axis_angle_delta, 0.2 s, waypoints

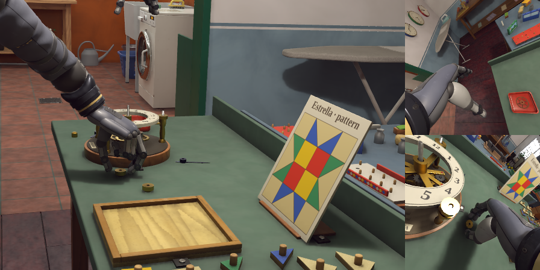R 381 -432 822, 0 0 -100, 86 -51 0, 32, tips 15 24 124, 24 70 125, 6 70 126, -10 40 66, -22 39 60. L 630 -25 1109, 0 0 -100, -100 0 0, 96, tips 15 12 123, 21 -106 124, 4 -106 125, -13 -107 122, -28 -104 102. Base. Camera -137 -1465 1230, 55 79 -28, 83 -56 5

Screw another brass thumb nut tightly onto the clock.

right position: 0.0 0.0 -0.7; gripper: 3.2; thumb: 0.0 0.0 0.0; index: 0.0 0.0 0.0; middle: 0.0 0.0 0.0; ring: 0.0 0.0 0.0; little: 0.0 0.0 0.0
left position: 0.0 0.0 0.0
base: 0.0 0.0 0.0
